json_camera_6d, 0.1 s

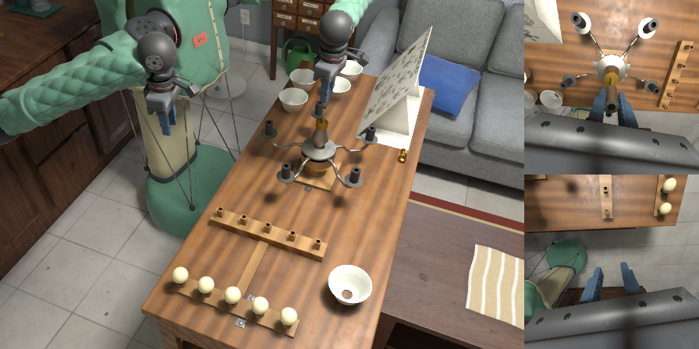R -234 -124 1163, -1 70 72, -20 70 -68, 32. L 184 -228 1316, -1 69 72, -52 61 -60, 20. Camera 1101, 1 -70 -72
{"right": {"position": [-0.234, -0.124, 1.163], "rotation": [0.980, 0.151, -0.129, -0.198, 0.702, -0.684], "gripper": 0.032}, "left": {"position": [0.184, -0.228, 1.316], "rotation": [0.852, 0.384, -0.355, -0.523, 0.608, -0.597], "gripper": 0.020}}

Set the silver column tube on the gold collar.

{"right": {"position": [-0.234, -0.124, 1.163], "rotation": [0.980, 0.151, -0.129, -0.198, 0.702, -0.684], "gripper": 0.032}, "left": {"position": [0.184, -0.224, 1.320], "rotation": [0.853, 0.383, -0.356, -0.522, 0.608, -0.598], "gripper": 0.000}}
